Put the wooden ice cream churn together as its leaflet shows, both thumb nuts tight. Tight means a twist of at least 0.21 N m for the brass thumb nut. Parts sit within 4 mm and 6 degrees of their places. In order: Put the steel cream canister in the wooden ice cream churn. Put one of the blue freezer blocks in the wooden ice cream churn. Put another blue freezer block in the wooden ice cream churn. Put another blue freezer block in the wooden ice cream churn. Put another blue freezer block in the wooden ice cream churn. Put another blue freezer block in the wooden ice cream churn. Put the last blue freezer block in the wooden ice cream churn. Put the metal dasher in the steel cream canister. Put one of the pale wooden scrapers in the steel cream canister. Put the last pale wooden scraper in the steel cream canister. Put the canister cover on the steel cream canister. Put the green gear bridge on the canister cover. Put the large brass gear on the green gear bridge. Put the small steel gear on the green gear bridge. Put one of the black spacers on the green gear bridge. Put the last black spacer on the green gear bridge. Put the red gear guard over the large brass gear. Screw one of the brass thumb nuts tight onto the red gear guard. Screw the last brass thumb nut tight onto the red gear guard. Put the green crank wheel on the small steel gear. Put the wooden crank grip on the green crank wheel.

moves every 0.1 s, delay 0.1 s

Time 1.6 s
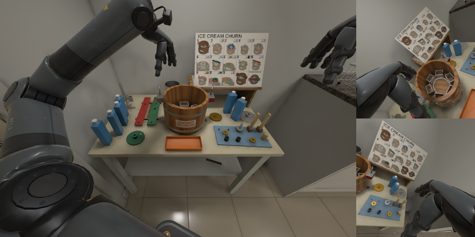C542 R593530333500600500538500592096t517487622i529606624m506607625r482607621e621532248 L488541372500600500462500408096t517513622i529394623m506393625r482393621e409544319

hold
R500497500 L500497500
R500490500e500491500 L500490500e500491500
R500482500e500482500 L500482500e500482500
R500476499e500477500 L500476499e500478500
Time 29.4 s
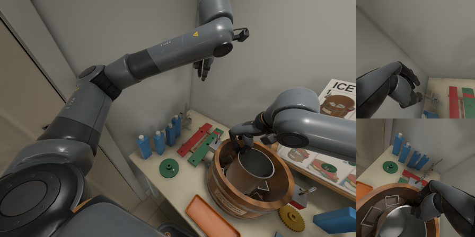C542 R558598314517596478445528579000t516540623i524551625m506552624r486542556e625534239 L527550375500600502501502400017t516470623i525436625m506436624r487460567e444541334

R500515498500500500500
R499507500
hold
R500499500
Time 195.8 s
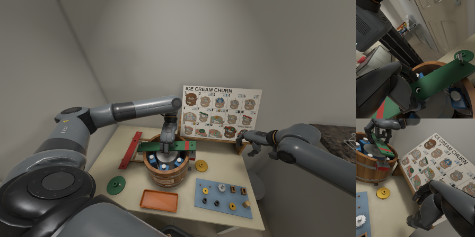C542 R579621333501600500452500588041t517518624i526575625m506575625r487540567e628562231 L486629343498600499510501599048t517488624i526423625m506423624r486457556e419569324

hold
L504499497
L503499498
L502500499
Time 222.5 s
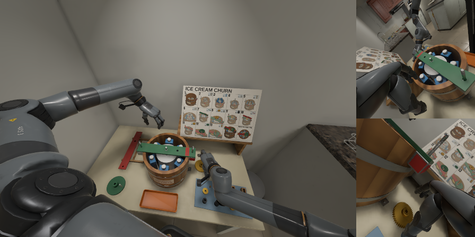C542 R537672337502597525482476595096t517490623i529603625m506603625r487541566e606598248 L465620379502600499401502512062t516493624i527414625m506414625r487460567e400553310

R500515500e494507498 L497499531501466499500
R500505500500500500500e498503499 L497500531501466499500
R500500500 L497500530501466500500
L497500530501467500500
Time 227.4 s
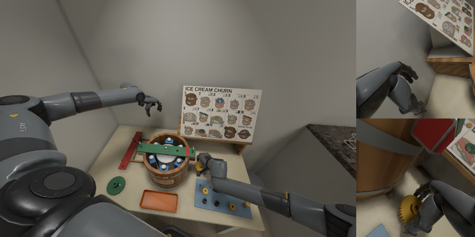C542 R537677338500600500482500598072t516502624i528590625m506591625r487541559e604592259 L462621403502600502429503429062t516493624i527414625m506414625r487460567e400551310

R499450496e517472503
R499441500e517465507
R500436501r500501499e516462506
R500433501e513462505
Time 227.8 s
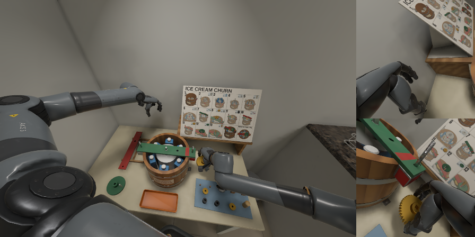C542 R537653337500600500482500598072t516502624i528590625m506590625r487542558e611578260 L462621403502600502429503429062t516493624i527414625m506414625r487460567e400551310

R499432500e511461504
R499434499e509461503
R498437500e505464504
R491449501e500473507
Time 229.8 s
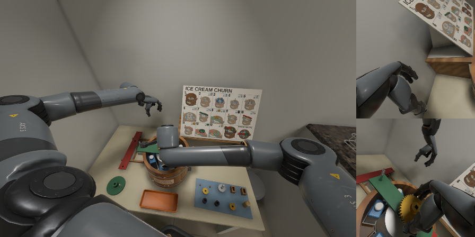C542 R485627342500600500486500599072t517502624i528590625m506590625r486543556e575567289 L462621403502600502429503429062t516493624i527414625m506414625r487460567e400551310

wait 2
R501499499501500499500
R501500499
R500501499
R500503500
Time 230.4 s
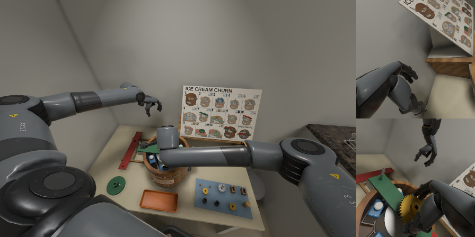C542 R485628342501600501486499599072t517502624i528590625m506590625r486543556e575567289 L462621403502600502429503429062t516493624i527414625m506414625r487460567e400551310

R500504500
R501504499
R501504499
R500505499
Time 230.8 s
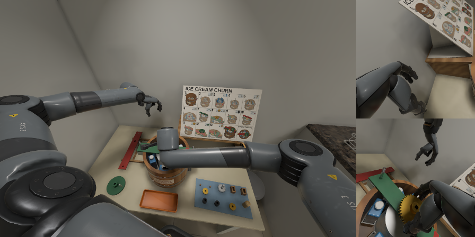C542 R485630342501600501486499599072t517502624i528590625m506590625r486543556e575568289 L462621403502600502429503429062t516493624i527414625m506414625r487460567e400551310

R500504499
R500504500
R500504500
R500504499
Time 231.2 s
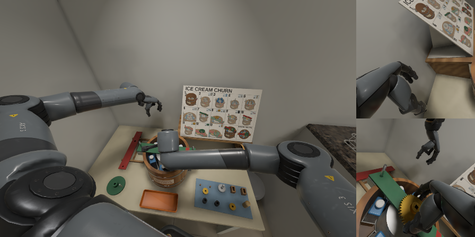C542 R485633342501600501486499599072t517502624i528590625m506590625r486543556e574570289 L462621403502600502429503429062t516493624i527414625m506414625r487460567e400551310

R500504499
R500503500
hold
R500498499
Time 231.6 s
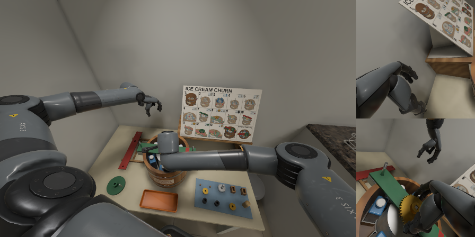C542 R485634342501600501486499599072t517502624i527590625m506590625r486543556e574571289 L462621403502600502429503429062t516493624i527414625m506414625r487460567e400551311

hold
R500499500
hold
hold
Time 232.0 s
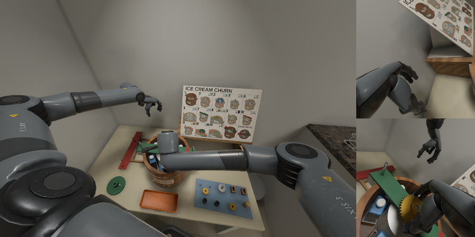C542 R485634342501600501486500599072t517502624i528590625m506590625r486543556e574570289 L462621403502600502429503429062t516493624i527414625m506414625r487460567e400551310

hold
R501500500t500514500i500493500m500493499
Rt500501500i500499500m500499500
Rt500499500i500501500m500501500
Rt500499500i500502500m500502500
Rt500499500i500502500m500502500
Rt500498500i500503500m500503500
Rt500494500i501506500m500507500r500499503
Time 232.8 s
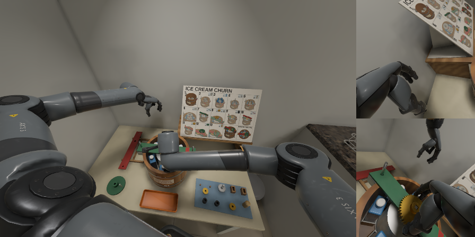C542 R486634342501600501486499599078t517498623i528593625m506593625r486543556e574571289 L462621403502600502429503429062t516493624i527414625m506414625r487460567e400551311

Rr500497506
Rt500497500i500504500r500498507
Rr500498507
R500496500 L501496499500501500500t500495500i500505500m500505500
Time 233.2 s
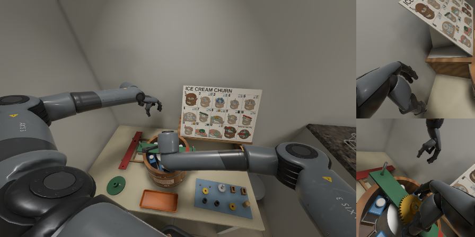C542 R486634342501600501486499599089t517493623i528599625m506599625r487541563e574571289 L462621403502600502429503429062t516493624i527414625m506414625r487460567e400551311

R500488500r500500503 L503488497500502500500t500490500i499510500m500511500
R502482499 L509482492500505500500t500488500i499512500m500512500
R506481498r500500501 L518479483500509500500t500489500i499512500m500512500
R516483498500502500500 L528482473500512500500t500491500i499505500m500505500
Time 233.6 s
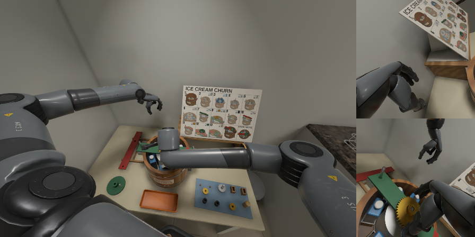C542 R487628342501600501486499599089t517494623i528599625m506599625r487541566e577568289 L467614399502600502424503435039t516482624i526426625m506426625r487460567e400548309

R531487497500504500500e526490493 L537488465499514501500t500498500i500505500m500505500
R545492495500505500500 L542494461499514501500t500497500i500502500
R556494495500506500500 L544498460499514500500i500503499m500502499
R561495494499506500500 L544499460499515500500t501490498i500505499m500505498r500500498
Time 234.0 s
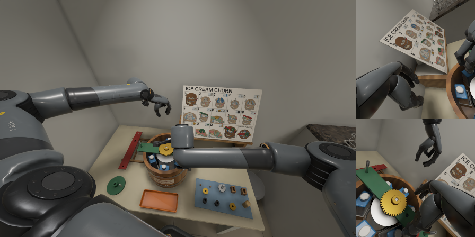C542 R505623341501600501494499600089t517494623i528599625m506599625r487540567e592565283 L484611382501600501412502453030t516477624i526431625m506431625r487460567e399547309

R562496494499506500500e544491470 L544499460499515500500t500498500i500501500m500501500r500499500
R561497494500506500500e541489467 L543500459499514500500i500499501m500499501r500500501
R561498494500506500500e538489464 L542501459499514500500r500500501
R562498494499507500500 L543500460500514500500e514510514
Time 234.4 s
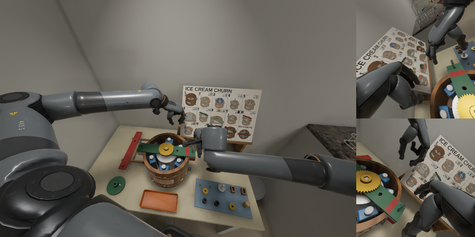C542 R532622338500600501503499600089t517494623i528599625m506599625r487540567e611561268 L503611365501600500404501474027t517475624i525432625m506431625r487460567e403551314

R562498494499507500500 L543500460500514500500e517510516
R562498495500506499500 L543500460499515500500e521511518
R562499494500506499500 L543500459499515500500
R562499494499506500500 L543500459499514500500
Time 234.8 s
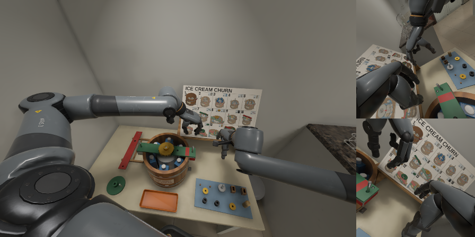C542 R560620336501600501513499599089t517494623i528599625m506599625r487540567e623555250 L522611347501600500400500496027t516475624i525431625m506431625r487460567e413555322

R562499494499507500500 L542503460499514500500
R562499494500507500500e510484464 L542505460500515500500
R562500494500506500500 L542509460500515499500
R562499494500506500500 L541514461499514499500
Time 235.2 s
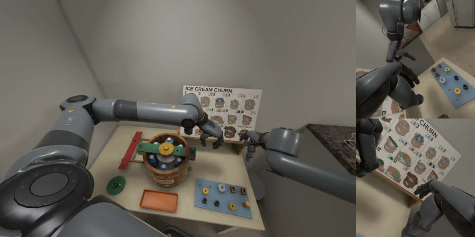C542 R587621333500600500522500597089t517494623i528599625m506599625r487540567e628550234 L541614329500600499402500518027t516475624i525431625m506431625r487460567e429563330

R561500494500506500500 L540520463499514500500
R561499495500506500500 L536528466500514500500
R562500495500507500500 L530538471500513499500
R559500494500506500500e499491487 L522547479500510499500e528521497
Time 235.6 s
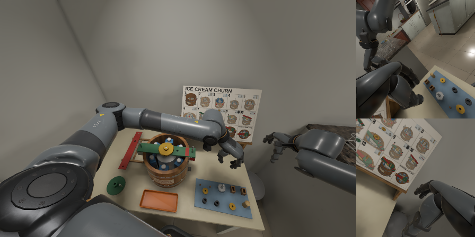C542 R615621331500600500532500595089t517494623i528599625m506599625r487540567e628546223 L557626314499600498408500539027t516475624i525431625m506431625r487460567e447573332

R552499495500505499500e499491492 L512555488499507499500
R541499496500505499500 L504558495500505499500
R526502498 L500557499500504499500
R513503499500501500500 L499548500
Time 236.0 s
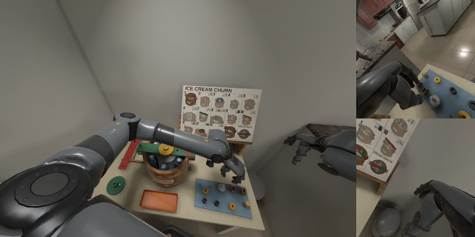C542 R633621330500600500538500593089t517494623i528599625m506599625r487540567e628543221 L561650311499600497412501547027t516475624i525431625m506431625r487460567e454583329

R505502499 L499534501500501500500
L499520501
L499508500
hold
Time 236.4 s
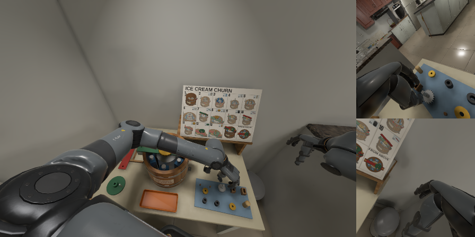C542 R635621329500600500538500593089t517494623i528599625m506599625r487540567e628544221 L561661311499600497412501548027t516475624i525431625m506431625r487460567e456588327

R499500500
hold
hold
L500508500501501499500
L500516500502501498500
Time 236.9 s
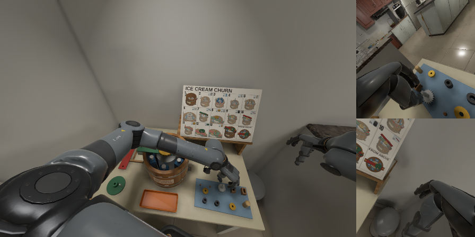C542 R635621329500600500538500592089t517494623i528599625m506599625r487540567e628544221 L561661311500600498412501548027t516475624i525431625m506431625r487460567e456588326

L499523500
L499526500
L500522500
L500515499t500496500i500504500m500503500
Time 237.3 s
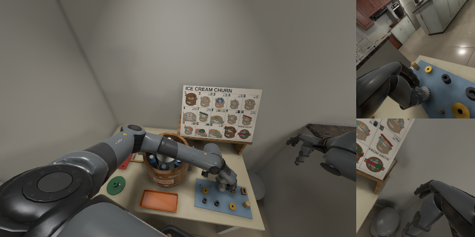C542 R635621329500600500538500592089t517494623i528599625m506599625r487540567e628544221 L561671311501600499413501549027t516475624i525431625m506431625r487460567e458593323

L500508500t500494500i499507500m500506500
L500502500t500494500
Lt500495500i499507500m500506500
Lt500495500i499507500m500506500
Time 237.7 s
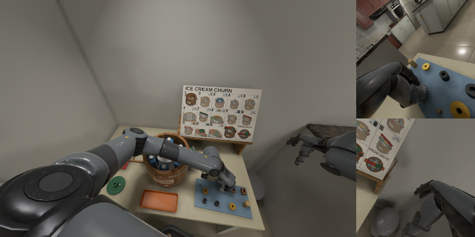C542 R635621329500600500538500593089t517494623i528599625m506599625r487540567e628544221 L561674311501600499413501549016t517470624i525438625m506436625r487460567e458594323

Lt500495500i499507500m500506500
Lt500495500i500504500m500506500
Lt500499500i500501499m500506500
Lm500506500
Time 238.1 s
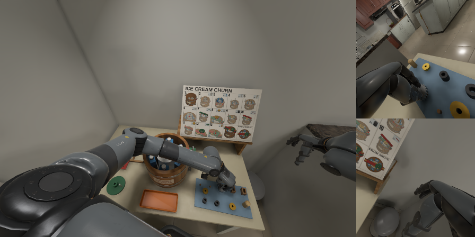C542 R635621329500600500538500593089t517494623i528599625m506599625r487540567e628544221 L561674311501600499413501549007t516466624i524442626m506443625r487460567e458594323

Lt501494498i499507498m500501499
Lt501488497i499510498m500502498r500500498
Lt502483494i499512496m500504496r500500497
Lt502482494i499512496m500505497
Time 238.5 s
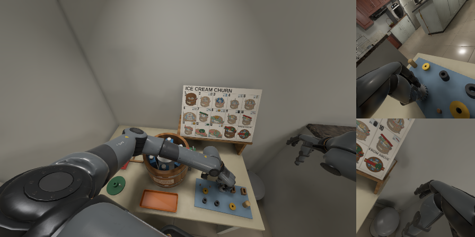C542 R635621329500600500538500593089t517494623i528599625m506599625r487540567e628544221 L561674311501600499413501549004t516465624i524443626m506447624r487460566e458594323

Li499513495r500500497
L500499500r500500497
L500493500
L500486500i499514495m500502499r500500497
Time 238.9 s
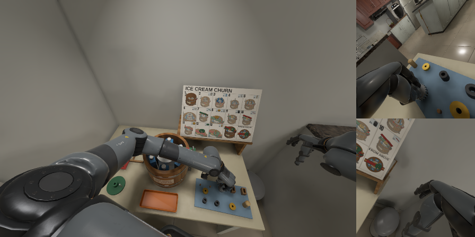C542 R635621329500600500538500593089t517494623i528599625m506599625r487540567e628544221 L561674311501600499413501549001t515464623i524443626m506449622r487460562e458593323

L499476500
L497466500e491483510
L493454500500499500500t505484495r500499497e485477512
L487445500500499500500e479475512
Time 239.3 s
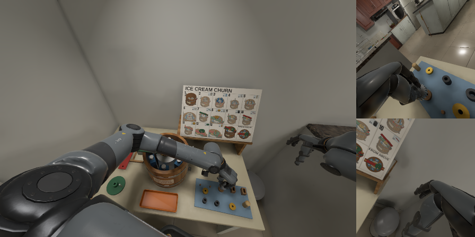C542 R635622329500600500538500593089t517494623i528599625m506599625r487540567e628544221 L560662311501600499413501548001t515464623i524443626m506449622r487460560e453587327

L478444500e471473511
L469446502500499500500e465471508
L460452504r500499499
L453458506499499501500
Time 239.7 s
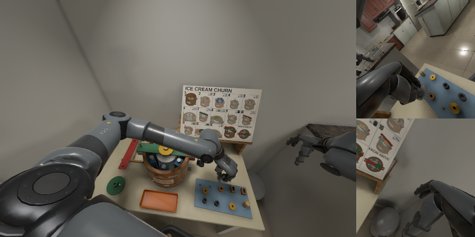C542 R634622329500600500538500593089t517494623i528599625m506599625r487540567e628544221 L549637312502600500412501547001t515463623i524442626m506449622r487459557e437574330

L448466510499499501500
L445474516499499501500
L446482525499498501500
L448488533
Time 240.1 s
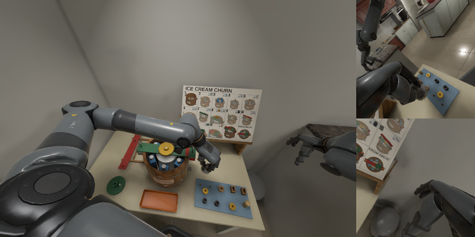C542 R635621329500600500538500593089t517494623i528599625m506599625r487540567e628544221 L526624317502600500411501545001t515463623i524442626m506449622r486458556e415560323

L452492540499499500500
L457497544499499500500e479480484
L465502540
L474505533500499501500t506484495i499515495m500501500
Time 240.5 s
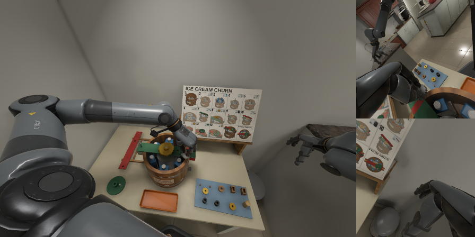C542 R635622329500600500538500592089t517494623i528599625m506599625r487540567e629544221 L506621334502600500410502544001t515463623i524442626m506449622r486458556e404552315

L485509520
L494511509
L498508502
hold
